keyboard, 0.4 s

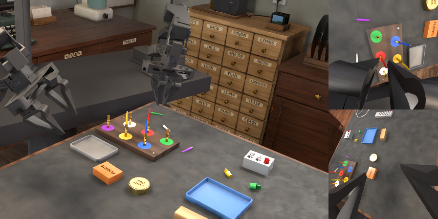R -163 396 747, 64 77 1, -17 15 -97, 66. L 37 469 1057, -16 98 -14, -87 -21 -44, 16. Camera 597, 4 42 90, 100 -10 0

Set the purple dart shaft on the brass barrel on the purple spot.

L> d42 f17 s15 i5 q41 j18
